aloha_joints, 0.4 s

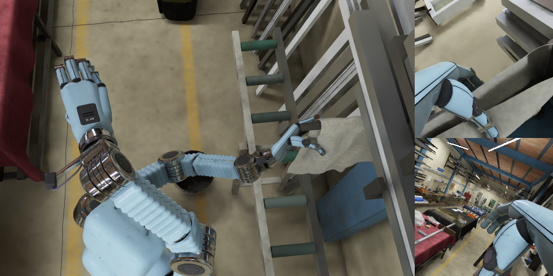R joints 157 33 -51 47 -64 76 -144, 193 212 1959, 1 45 -89, 53 75 38, 108, tips 16 23 126, 25 155 127, 7 155 127, -11 156 122, -28 156 103. L joints 68 2 -33 83 -14 -47 143, 631 -228 1592, 26 -95 15, -96 -27 -8, 60, tips 16 -51 128, 25 -127 127, 6 -127 127, -11 -128 122, -28 -131 107. Torso joints 682. Camera 86 -255 2686, 28 25 -93, 64 -77 -2
[1.189, 0.039, -0.581, 1.452, -0.249, -0.825, 2.490, 0.55, 0.016, -0.051, 0.128, 0.025, -0.127, 0.127, 0.006, -0.127, 0.127, -0.011, -0.128, 0.122, -0.028, -0.131, 0.107, 2.739, 0.583, -0.887, 0.822, -1.125, 1.328, -2.518, 1.00, 0.016, 0.023, 0.126, 0.025, 0.155, 0.127, 0.007, 0.155, 0.127, -0.011, 0.156, 0.122, -0.028, 0.156, 0.103, 0.682]

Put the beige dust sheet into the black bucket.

[1.191, 0.043, -0.584, 1.455, -0.239, -0.828, 2.481, 0.40, 0.016, -0.059, 0.127, 0.025, -0.119, 0.127, 0.006, -0.119, 0.127, -0.011, -0.119, 0.122, -0.028, -0.124, 0.107, 2.739, 0.584, -0.887, 0.823, -1.125, 1.328, -2.517, 1.00, 0.016, 0.023, 0.126, 0.025, 0.155, 0.127, 0.007, 0.155, 0.127, -0.011, 0.156, 0.122, -0.028, 0.156, 0.103, 0.682]
